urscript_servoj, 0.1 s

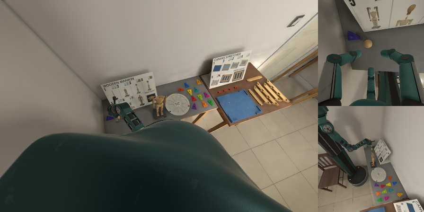R joints -60 11 85 32 -53 138, 264 438 923, 1 23 -97, 4 -97 -23, 56, tips 0 -36 153, 31 18 152, -31 18 152. Torso joints 830. Base. Head 21 64. Camera 89 22 1704, 42 16 -90, 35 -94 0
servoj([-1.0402, 0.1994, 1.4862, 0.5606, -0.9181, 2.4032])
rq_move(159)
set_thumb([0.000, -0.036, 0.153])
set_index([0.031, 0.018, 0.152])
set_middle([-0.031, 0.018, 0.152])
set_torso([0.830])
set_base([0.000, 0.000, 0.0000])
set_head([0.3594, 1.1084])

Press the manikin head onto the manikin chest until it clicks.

servoj([-1.0715, 0.2438, 1.3157, 0.5532, -0.7537, 2.4316])
set_thumb([0.000, -0.036, 0.152])
set_base([0.000, 0.000, 0.0001])
